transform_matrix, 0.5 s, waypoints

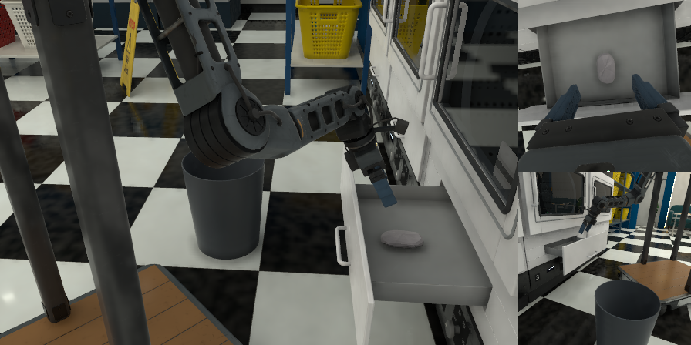R 711 -227 481, 35 -30 -89, -66 -75 0, 94. Camera -76 -755 1030, 55 68 -49, 77 -64 -2
matrix: 0.662 -0.665 0.347 0.711 -0.591 -0.747 -0.304 -0.227 0.462 -0.003 -0.887 0.481; gripper: 0.094

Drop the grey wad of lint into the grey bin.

matrix: 0.621 -0.716 0.319 0.745 -0.641 -0.698 -0.319 -0.264 0.451 -0.006 -0.893 0.427
